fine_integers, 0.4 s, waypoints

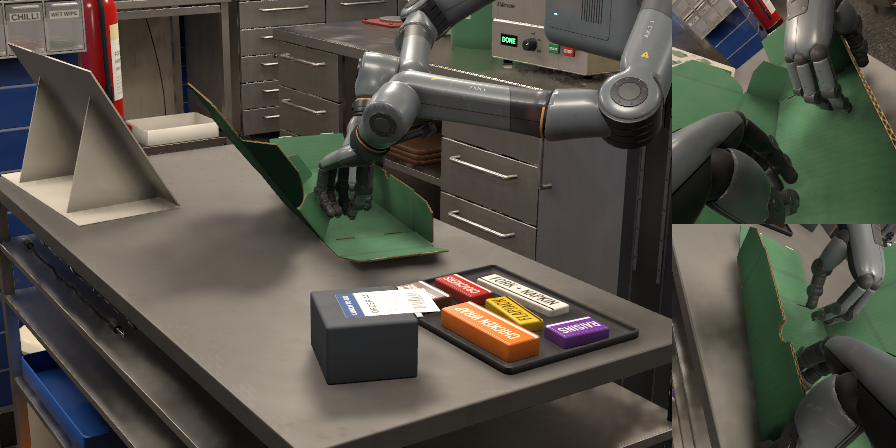R 498 -64 863, -6 -9 -99, 62 77 -11, 58, tips 18 11 124, 27 89 125, 6 83 125, -16 81 121. L 586 78 881, 3 -7 -100, -38 92 -8, 5, tips 17 -38 122, 25 -60 125, 6 -60 124, -13 -56 121. Base. Camera 1138 1727 1404, -29 -91 -30, -95 31 -1
49753,-6432,86317,-10347,-29334,1612,5825,1816,1140,12372,2744,8922,12468,560,8308,12462,-1561,8065,12087,58561,7813,88085,-6081,30641,-1214,530,1697,-3817,12151,2466,-5981,12455,560,-6013,12395,-1337,-5591,12064,0,0,0

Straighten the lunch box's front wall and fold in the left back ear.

49614,-6757,85548,-10294,-29231,2054,5833,1716,1042,12372,2745,8631,12464,560,8311,12466,-1595,8040,12086,59876,5509,86985,-7495,30213,-1218,0,1978,-6282,11114,2330,-4536,11847,560,-5272,12109,-1387,-5639,12083,8,0,0
